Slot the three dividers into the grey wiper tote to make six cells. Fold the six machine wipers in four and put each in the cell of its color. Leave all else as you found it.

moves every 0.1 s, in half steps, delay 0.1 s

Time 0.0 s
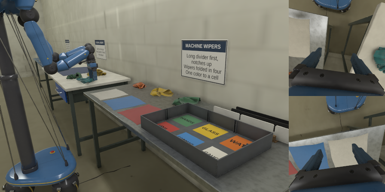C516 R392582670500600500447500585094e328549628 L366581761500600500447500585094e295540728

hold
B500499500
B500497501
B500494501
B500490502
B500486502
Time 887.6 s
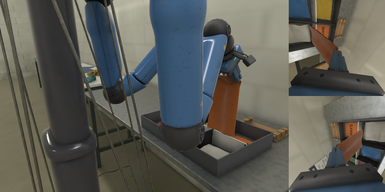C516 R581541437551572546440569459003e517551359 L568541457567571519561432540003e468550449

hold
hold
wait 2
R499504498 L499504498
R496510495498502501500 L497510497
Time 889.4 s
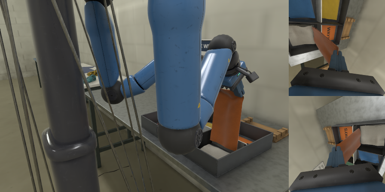C516 R585555436547578541433562459003e516551357 L573556457563577513567438541003e467551449

R528514519497500505500 L528514519498500507500
R528512519497500505500 L529514517498500507500
R529514517497500505500 L529514517497500505500
R529516517498500507500 L528516519497500505500
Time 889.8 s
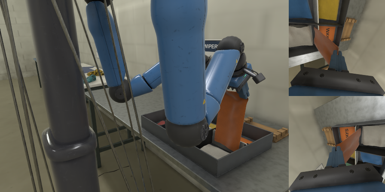C516 R593559441543581539430557458003e523550365 L580560461558580511571443542003e476549450

R529516517497500505500 L527516517497500505500
R527516517497500505500 L528516516497500505500
R527518517497500505500 L527518517497500505500
R527518517497500505500 L527518517497500505500
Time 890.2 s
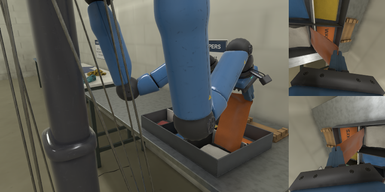C516 R599563444540584537427553456003e528549370 L587563465555583509573447544003e483548452

R527518517497500505500 L525518515497500505500
R528520516497500505500 L525520515497500505500
R527520514497500505500 L525520515497500505500
R525520515497500505500 L525520515497500505500
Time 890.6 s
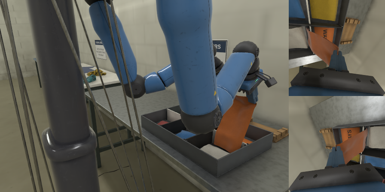C516 R606568448536587534425549455003e534547375 L593568469551586507575451545003e489546454

R523522515497500505500 L524522514497500505500
R523524515497500505500 L523524515497500505500
R523526512497500505500 L521526514497500505500
R523526512497500505500 L521524514497500505500
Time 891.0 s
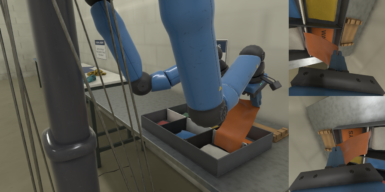C516 R611573452532589532423544453003e539545379 L598573472548588504577456546003e495544456

R521526514497500505500 L520526512497500505500
R520528512496500508500 L520526512497500505500
R520528512498500507500 L520528512497500505500
R520528512497500505500 L520528512497500505500
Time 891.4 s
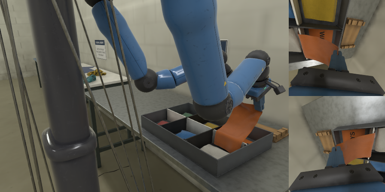C516 R616579454528592529421539452003e544542383 L603579475544590502579460547003e501541458

R517530512497500505500 L519530513497498505500
R517530512498500504500 L516530510498498504500
R516530510497500503500 L516530510498500504500
R515530509497500503500 L515532509498500504500
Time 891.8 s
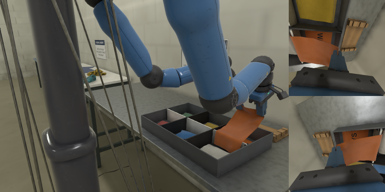C516 R620586457524593528420535452003e548539387 L607586477540591500580464548003e506538460

R515532509498500504500 L515530509498500504500
R518530509498500504500 L515530509498500504500
R519528510498500504500 L517528512498500504500
R520526512498500504500 L520524515497500503500
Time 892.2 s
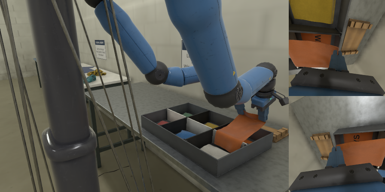C516 R624593459522594526419532451003e553535390 L611594479537593499581468549003e512534462

R523520515 L523520515497500503500
R525516515498500501500 L525516515
R524512514498500501500 L524510514
R520508512 L520506512498500501500
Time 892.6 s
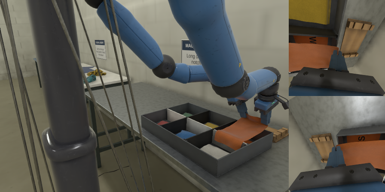C516 R628598462520595525419530450003e558530394 L615598482536593497582470549003e518529464

R515504509498500501500 L515504509
R511502507 L511502507
hold
R500498500 L500500500501500502500
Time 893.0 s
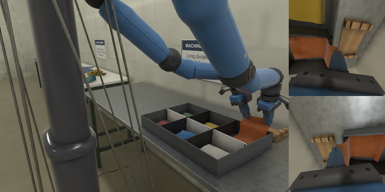C516 R632599464519595524418529450003e563524399 L619599485535593497582471550003e524523466

hold
L500498500
hold
L500498500
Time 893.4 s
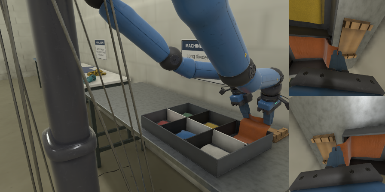C516 R632599464519595524418529450003e563525398 L619599485535594497582471549003e524522466

hold
R498500501
hold
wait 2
R493496495 L495498497
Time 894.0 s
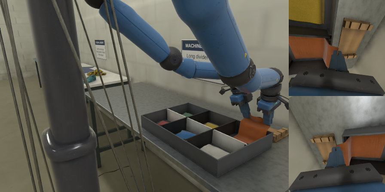C516 R632599465519595524418529450003e563524399 L619599485535594497582471549003e524523466

R485492491500502503500 L487494493498500501500
R477490488498502504500 L478492489497500503500
R473490486497500505500 L475490485497500505500
R472492484497500505500 L472492484497502505500
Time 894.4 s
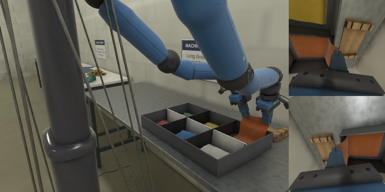C516 R629598463518596523417527451003e559529396 L616598483534594496582473550003e520527465

R472492484 L472494484497502503500
R471498483498500504500 L472500484497500503500
R471500483 L473502483
R473504483 L475504485500500503500
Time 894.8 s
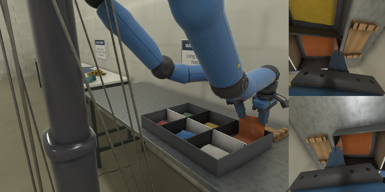C516 R622597459515597522417524450003e554534392 L610597480532595494583476550003e514532463

R473508483498500501500 L472506484
R472510484 L473510483498500501500
R473512486498500504500 L473514483497500503500
R475516485 L475516485498500504500
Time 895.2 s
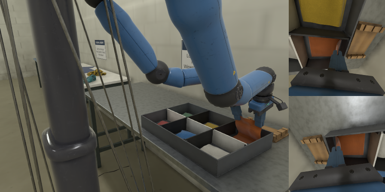C516 R616598455514597521416523450003e549538388 L604599476530595493583477550003e508536461

R476518486498500504500 L476518486
R476520486 L477518488500500503500
R476520486497500503500 L476522486498500504500
R477524485497500503500 L477522485497500503500
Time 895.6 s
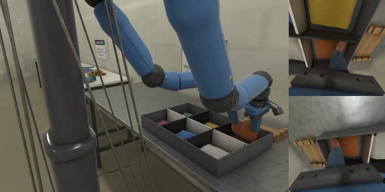C516 R611603452512597520416520450003e546540385 L599603473528596493584480550003e504539459

R480524488498500504500 L479524486497500503500
R480524488498500504500 L480524488498500504500
R481524490498500504500 L481524490498500504500
R485520491 L485520491497500503500
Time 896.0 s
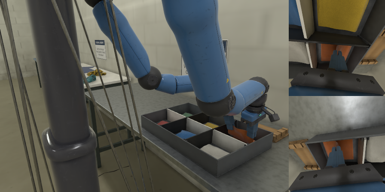C516 R606608449509598518415517450003e544542384 L594608470525596491584483551003e502541458

R489514493 L489514493
R492506496498500501500 L493508495
hold
R500500500
